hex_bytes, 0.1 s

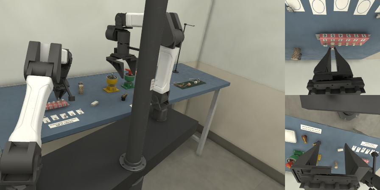R -20 348 963, 5 100 -4, -66 1 -75, 75. L -347 505 943, -38 84 40, -69 4 -73, 12. Camera 554, 6 42 91, 99 -13 0

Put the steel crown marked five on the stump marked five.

8008008008008008000007FC8028017F77FA7E6E18
